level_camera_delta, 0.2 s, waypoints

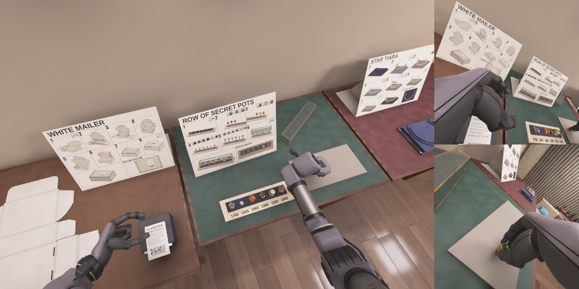R 419 831 340, 6 100 -1, 92 -5 40, 11, tips 15 34 124, 22 61 125, 5 60 124, -12 43 56, -28 40 51. L -226 642 83, 83 43 34, 47 -22 -85, 48, tips 15 -15 124, 23 -78 126, 5 -78 126, -11 -40 66, -27 -38 59. Base. Head -17 60. Camera 877, 0 87 50, 100 0 0

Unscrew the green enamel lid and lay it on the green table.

R501501499500457500489t502516495i499489496m500495498r500499500l500499500 L500500500500500500501t500500500i500500500m500500500r500500500l500499499 B500500500
